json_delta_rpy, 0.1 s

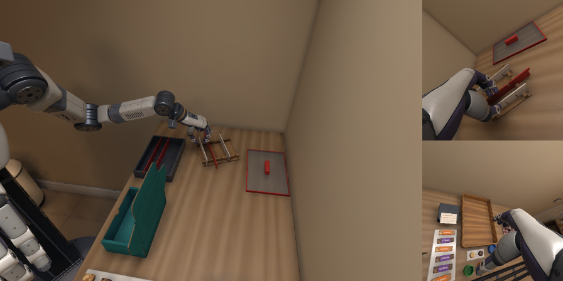R 513 90 457, 0 0 -100, 100 0 0, 96, tips 15 -12 123, 21 106 124, 4 106 125, -13 107 122, -28 104 102. L 263 662 86, 7 8 -99, -63 -77 -10, 22, tips 15 -28 124, 24 -65 125, 6 -65 125, -10 -41 66, -22 -39 59. Base. Camera 778 139 721, -50 57 -65, 75 66 0

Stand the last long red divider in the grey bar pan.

{"left": {"position": {"x": 6.3, "y": 7.8, "z": -3.9}, "rotation": {"roll": 0.2, "pitch": 0.3, "yaw": 1.4}}}
